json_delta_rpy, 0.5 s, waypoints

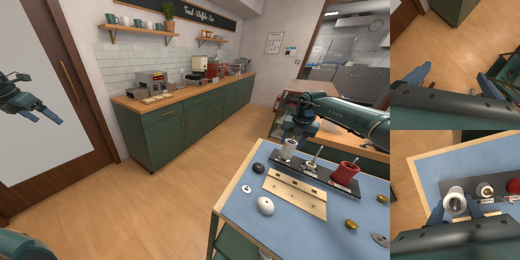R 667 -297 966, 16 -7 -98, -43 -90 0, 49. L 444 695 1084, 39 0 -92, 3 -100 1, 110. Base. Camera 117 19 1312, 84 18 -51, 21 -98 0

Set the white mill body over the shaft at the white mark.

{"right": {"position": {"x": -1.8, "y": -3.4, "z": -7.0}, "rotation": {"roll": 3.2, "pitch": -1.7, "yaw": -0.1}, "grip": 0.36}, "left": {"position": {"x": -0.1, "y": 0.1, "z": -0.3}}, "base": {"forward": -0.1, "left": 0.0, "turn_left": 0.0}}
